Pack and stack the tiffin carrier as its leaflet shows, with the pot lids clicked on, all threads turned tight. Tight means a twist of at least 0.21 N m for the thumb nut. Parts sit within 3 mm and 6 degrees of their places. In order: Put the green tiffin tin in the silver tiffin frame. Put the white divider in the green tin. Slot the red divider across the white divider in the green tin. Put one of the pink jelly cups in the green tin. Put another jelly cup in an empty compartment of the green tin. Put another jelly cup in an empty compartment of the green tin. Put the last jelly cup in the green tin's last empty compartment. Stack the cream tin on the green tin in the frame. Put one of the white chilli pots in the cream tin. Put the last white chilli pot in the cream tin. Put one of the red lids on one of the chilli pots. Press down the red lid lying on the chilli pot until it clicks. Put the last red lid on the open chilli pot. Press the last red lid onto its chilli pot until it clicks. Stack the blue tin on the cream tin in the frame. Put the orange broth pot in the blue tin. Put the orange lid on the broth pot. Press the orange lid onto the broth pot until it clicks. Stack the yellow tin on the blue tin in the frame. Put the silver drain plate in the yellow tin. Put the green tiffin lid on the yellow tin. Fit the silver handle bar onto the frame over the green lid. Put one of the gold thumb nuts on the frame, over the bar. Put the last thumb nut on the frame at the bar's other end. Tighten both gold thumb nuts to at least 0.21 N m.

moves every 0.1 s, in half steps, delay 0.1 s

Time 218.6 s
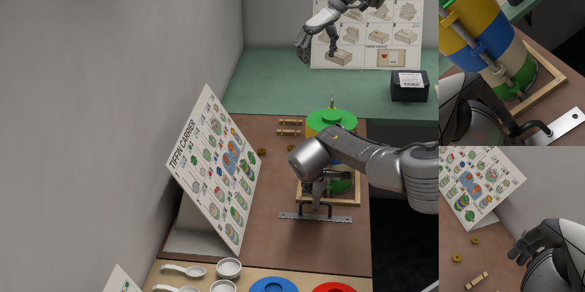C532 R567677641500600500403500477071t512508634i525595635m507595635r489595631e669604688 L549730530500600500479500402000t517460634i518438635m507452581r489457572e585647437

Lt500500499i500504500
Lt500497499i500503499m500500499r500500499
Lt500495498i500504498m500500496r500500497
L502496499500498500500t501492498i501504498
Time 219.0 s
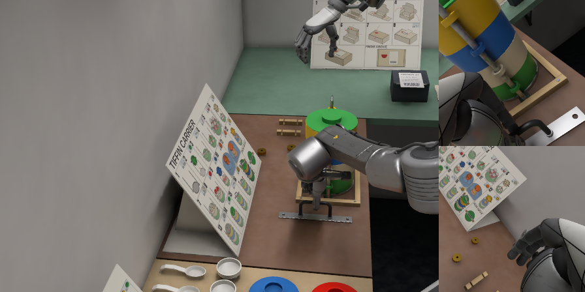C532 R567677641500600500403500477071t512508634i525595635m507595635r489595631e669604688 L549730530500600500479500402000t517460634i517440636m507452581r489457572e585647437

L503484500t501493499m500500497r500500497e498488501
L503466500500496500500t500495499m500500497r500500497e500476497
L506444501500488500500t500496499m500500497e504464492
L508426501500478500500t500495498m500500497r500499498e513450481
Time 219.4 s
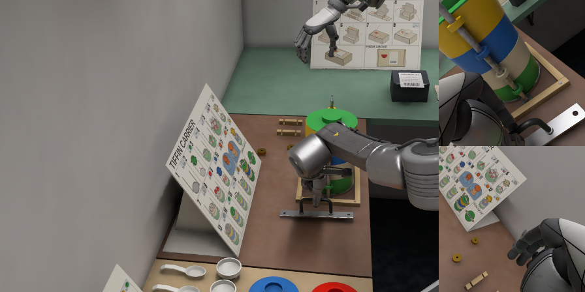C532 R567677641500600500403500477071t512508634i525595635m507595635r489595631e669604688 L549725530500600500482500402000t517458635i518440635m507452576r489457567e585641436

L511414501500470500500
L514410501500466500500
L515414503500464500500t500496499i500505499m500500499r500499499
L517420504500464500500
